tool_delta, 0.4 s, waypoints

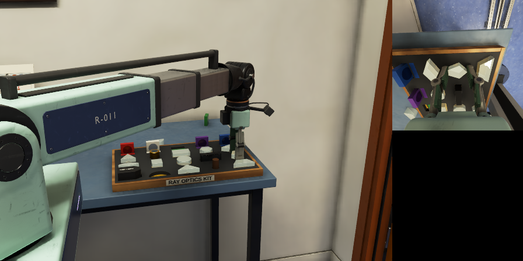R 111 423 1026, 0 100 0, 21 0 -98, 40. Base. Camera 462, -1 33 94, 100 2 0

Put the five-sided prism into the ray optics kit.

R500500502500500500510 B500500500
